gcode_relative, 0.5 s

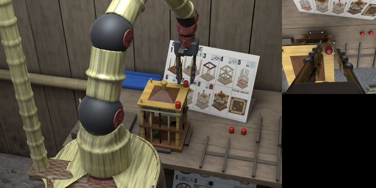R 612 -166 262, -1 0 -100, -7 -100 0, 37. Base. Camera -889 -359 1261, 79 20 -58, 22 -97 -4

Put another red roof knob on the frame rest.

G91 G1 X0.0 Y-0.6 Z-18.0
